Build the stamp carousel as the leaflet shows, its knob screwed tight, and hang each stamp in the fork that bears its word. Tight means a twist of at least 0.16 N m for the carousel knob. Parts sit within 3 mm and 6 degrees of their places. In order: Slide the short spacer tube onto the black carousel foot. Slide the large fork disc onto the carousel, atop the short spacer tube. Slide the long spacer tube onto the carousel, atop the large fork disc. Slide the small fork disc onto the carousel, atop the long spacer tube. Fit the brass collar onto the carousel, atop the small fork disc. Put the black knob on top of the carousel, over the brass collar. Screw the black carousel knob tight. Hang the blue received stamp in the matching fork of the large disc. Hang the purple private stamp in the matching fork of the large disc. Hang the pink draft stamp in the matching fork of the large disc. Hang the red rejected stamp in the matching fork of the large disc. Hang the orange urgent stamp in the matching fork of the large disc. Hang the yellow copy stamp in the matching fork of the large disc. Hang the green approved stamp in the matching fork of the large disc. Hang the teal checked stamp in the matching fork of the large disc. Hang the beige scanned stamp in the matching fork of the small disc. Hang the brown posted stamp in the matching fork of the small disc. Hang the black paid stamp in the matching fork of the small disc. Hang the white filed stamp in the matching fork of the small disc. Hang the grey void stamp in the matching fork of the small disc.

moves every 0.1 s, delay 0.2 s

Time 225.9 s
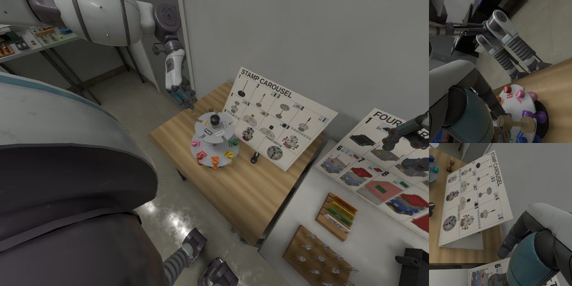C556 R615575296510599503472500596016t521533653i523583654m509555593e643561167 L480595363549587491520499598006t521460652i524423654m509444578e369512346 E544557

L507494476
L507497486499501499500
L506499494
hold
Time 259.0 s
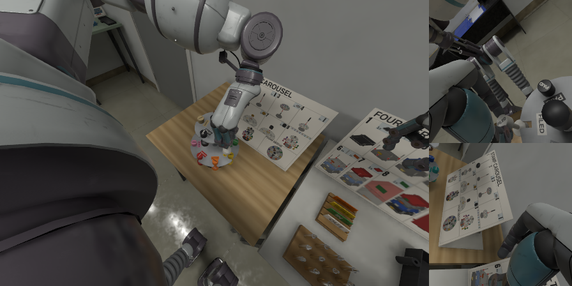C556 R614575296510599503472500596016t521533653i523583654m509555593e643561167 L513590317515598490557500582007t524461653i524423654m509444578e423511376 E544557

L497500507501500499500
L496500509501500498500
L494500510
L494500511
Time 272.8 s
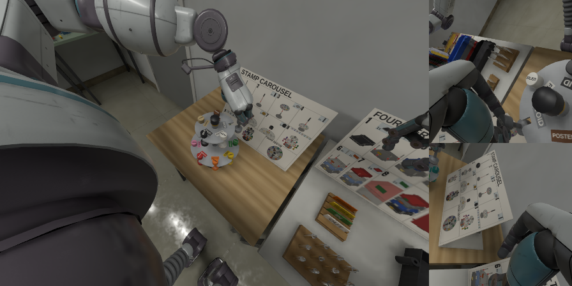C556 R615575296510599503472500596016t521533653i523583654m509555593e643561167 L524591340531594515456500590006t521460653i524423654m509445579e390523364 E544557

L489501502498500500500
L488501501498500500500
L488501499
L489501498
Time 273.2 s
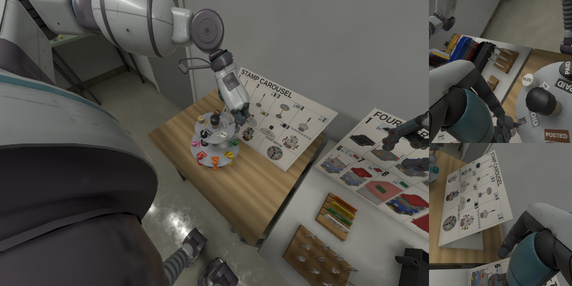C556 R615575296510599503472500596016t521533653i523583654m509555593e643561167 L521591341531594513456502590006t521460653i524423654m509445579e387525362 E544557

L491502498
L493503498t504476492m500499499
L496503498
L499503499t503482494i503519493
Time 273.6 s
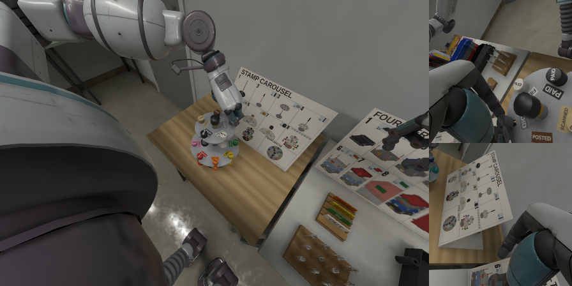C556 R615575296510599503472500596016t521533653i523583654m509555593e643561167 L517592340531594512456503590006t521460653i524423654m509445579e382528359 E544557

Lt501494498i501506498m500501500
Lt500501500i500499500m500501501
hold
hold
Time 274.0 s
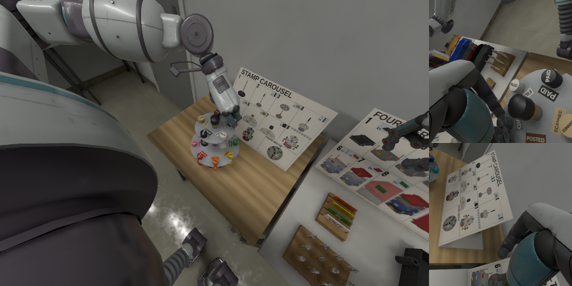C556 R615575296511599503472500596016t521533653i523583654m509555593e643561167 L516593340531594512456503590007t521461653i524423654m509444578e381529358 E544557

Lt500501500i500499500
Lt500502500i499498500
Lt500504500i499496500
Li499497500m500500501
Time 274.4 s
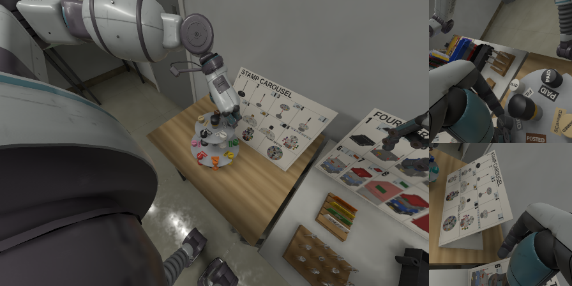C556 R615575296511599503472500596016t521533653i523583654m509555593e643561167 L516593340531594512456503590010t521463653i523421655m509445579e381528358 E544557

Li500499500m500501506
Lm500500507
Li500499500m499500508
Lt501501500m500500503
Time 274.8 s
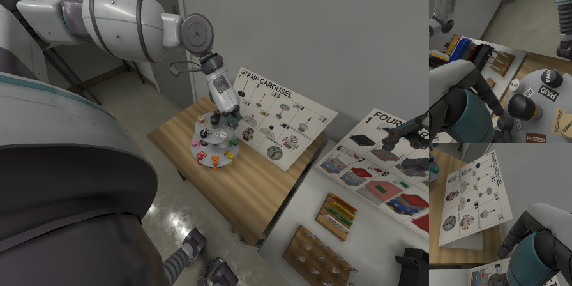C556 R615575296511599503472500596016t521533653i523583654m509555593e643561167 L516593340531594512456503590015t521466653i523417655m509445581e381528358 E544557

Lm500500503
Lm500500503
L500499500
L498496500m500500503
L496491500500499500500
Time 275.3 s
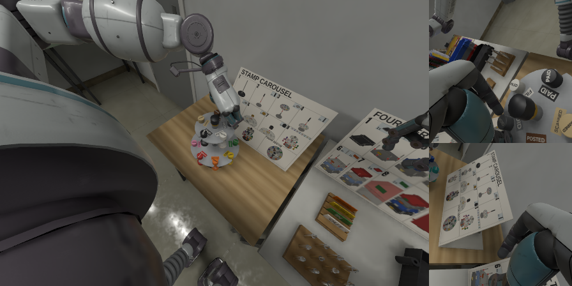C556 R615575296511599503472500596016t521533653i523583654m509555593e643561167 L516593340531594512456503590016t521467653i523416655m509446590e381528359 E544557

L494484506500496501500
L492479515499493502500
L491479527498488503500
L491483536498484504500
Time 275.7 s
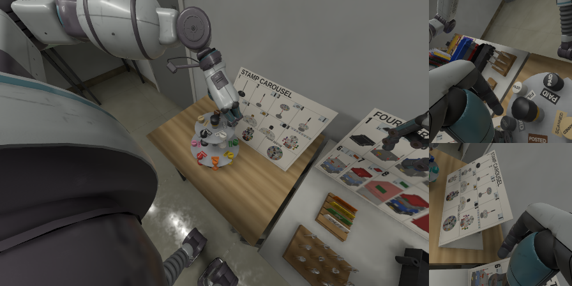C556 R615575296510599503472500596016t521533653i523583654m509555593e643561167 L514589341530595513454502589016t522467653i523416655m509446592e379529357 E544557

L492485540498482504500
L492486541497482504500t500503500i500498500
L491487542497482505500t500506500i499495500
L491486543498482504500t500509501i499492500
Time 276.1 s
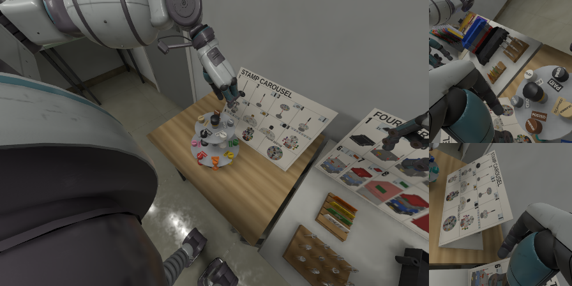C556 R615575296510599503472500596016t521533653i523583654m509555593e643561167 L510581355522596515436503577016t522467653i523416655m509446592e375531353 E544557

L490485544498482504500t500510501i499490500
L490486544497482504500t500511500i499489500
L490486544497482503500t500511500i499489500
L490486543497482503500t500512500i500489500
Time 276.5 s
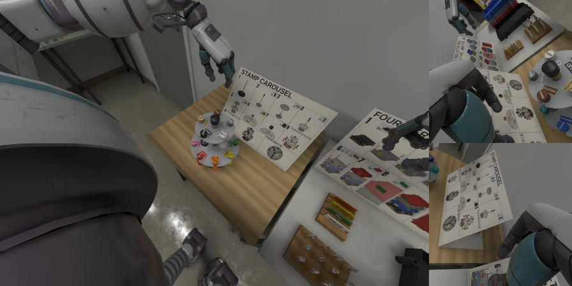C556 R615575296510599503472500596016t521533653i523583654m509555593e643561167 L505575374512598515417502556029t521476654i522408655m509446592e374531353 E544557

L491487538497485502500t500510500i500491500
L493490530498488502500
L496494521499491502500
L498496513500495501500
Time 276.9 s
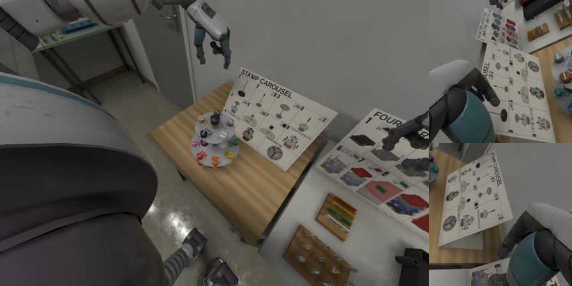C556 R615575296511599503472500596016t521533653i523583654m509555593e643561167 L500569392505599510406501533050t521490654i521394655m509446592e374530353 E544557

L498498507
L499499502501499500500
hold
hold
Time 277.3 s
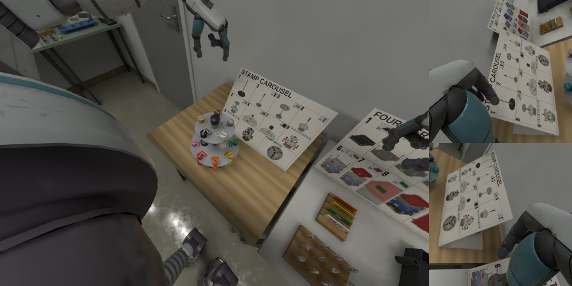C556 R615575296511599503472500596016t521533653i523583654m509555593e643561167 L499567399502600509403500525054t521493654i521392655m509446592e375529354 E544557

hold
hold
hold
hold
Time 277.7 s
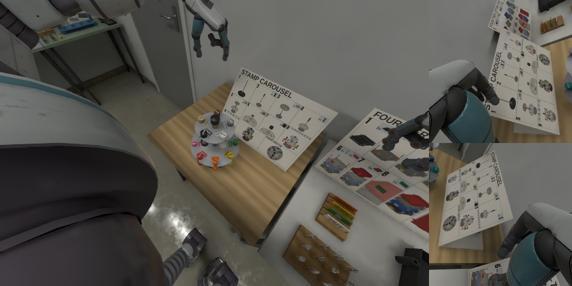C556 R615575296511599503472500596016t521533653i523583654m509555593e643561167 L499567399502599510403500524054t521493654i521392655m509446592e375529354 E544557

hold
hold
hold
hold
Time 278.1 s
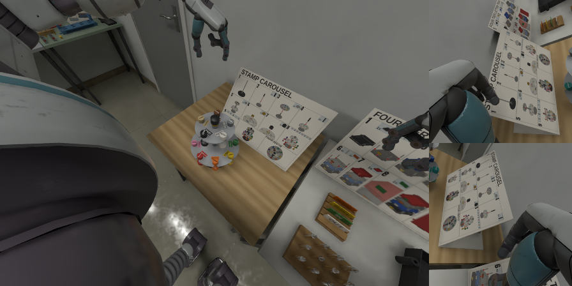C556 R615575296511599503472500596016t521533653i523583654m509555593e643561167 L499567399502599510403500524054t521493654i521392655m509446592e375529354 E544557

hold
hold
hold
hold
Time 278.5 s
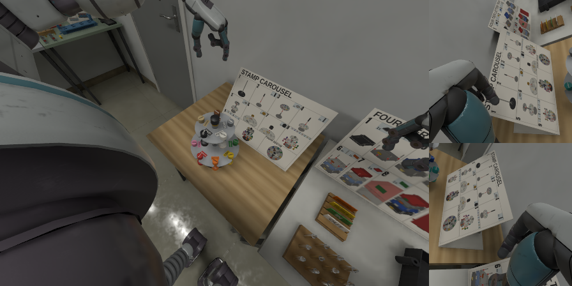C556 R615575296511599503472500596016t521533653i523583654m509555593e643561167 L499567399502599510403500524054t521493654i521392655m509446592e375529354 E544557

done
